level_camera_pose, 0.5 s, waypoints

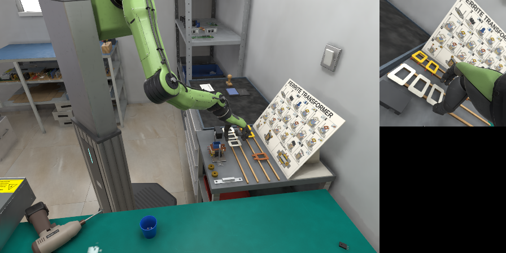R 203 629 877, 2 100 -4, 99 -2 13, 59, tips 15 10 125, 23 84 126, 7 84 125, -10 40 66. Base. Camera 1519, 0 54 84, 100 1 0
R551657469502600496599498513059t500500500i500500500m500500500r500500500 B500500500

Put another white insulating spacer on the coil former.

R551663469502600499599498512059
